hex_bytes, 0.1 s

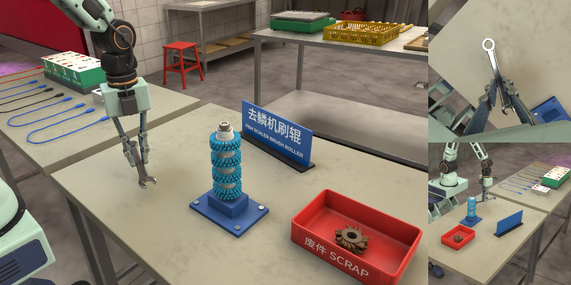R -207 403 667, 0 100 0, 93 0 37, 17. Base. Camera 468, -3 49 87, 100 6 0

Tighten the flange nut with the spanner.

7A78837097FE8037D9FFF800800800
